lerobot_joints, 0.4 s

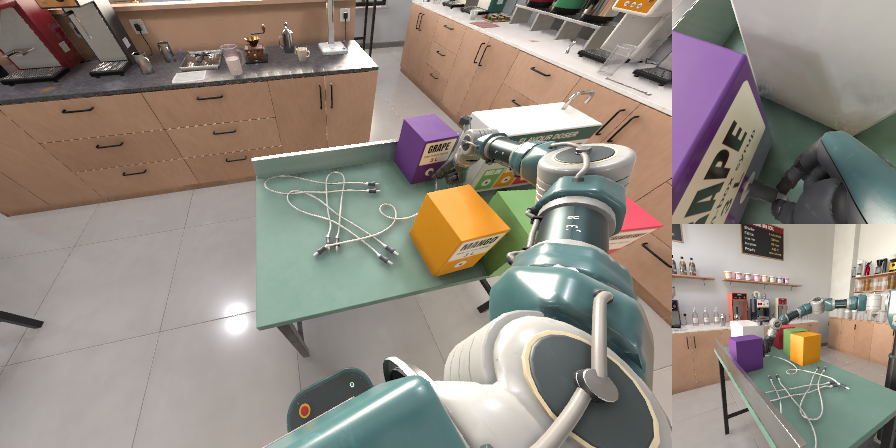R joints 86 67 -117 47 -72 45 -93, 559 -632 58, 47 41 -78, -10 -85 -51, 0, tips 13 43 124, 15 60 126, 7 45 63, -10 43 56, -22 42 51. Torso joints 757. Base. Camera 113 -36 611, 56 -24 -79, -40 -92 0
{"j1.pos": 85.7, "j2.pos": 67.4, "j3.pos": -117.0, "j4.pos": 46.5, "j5.pos": -71.8, "j6.pos": 45.5, "j7.pos": -92.7, "grip.pos": 0, "thumb_x.pos": 12.6, "thumb_y.pos": 42.6, "thumb_z.pos": 123.6, "index_x.pos": 15.4, "index_y.pos": 60.3, "index_z.pos": 125.6, "middle_x.pos": 6.7, "middle_y.pos": 44.7, "middle_z.pos": 62.9, "ring_x.pos": -9.9, "ring_y.pos": 42.6, "ring_z.pos": 55.9, "little_x.pos": -22.0, "little_y.pos": 41.6, "little_z.pos": 51.1, "t1.pos": 757.1, "forward.pos": 0.0, "left.pos": 0.0, "turn_left.pos": 0.0}

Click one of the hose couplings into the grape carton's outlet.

{"j1.pos": 85.6, "j2.pos": 66.3, "j3.pos": -116.2, "j4.pos": 45.7, "j5.pos": -71.1, "j6.pos": 44.4, "j7.pos": -93.1, "grip.pos": 0, "thumb_x.pos": 18.7, "thumb_y.pos": 71.9, "thumb_z.pos": 108.4, "index_x.pos": 21.6, "index_y.pos": 28.9, "index_z.pos": 110.2, "middle_x.pos": 6.6, "middle_y.pos": 44.8, "middle_z.pos": 63.0, "ring_x.pos": -9.9, "ring_y.pos": 42.6, "ring_z.pos": 55.8, "little_x.pos": -21.6, "little_y.pos": 41.3, "little_z.pos": 51.4, "t1.pos": 757.2, "forward.pos": 0.0, "left.pos": 0.0, "turn_left.pos": 0.0}
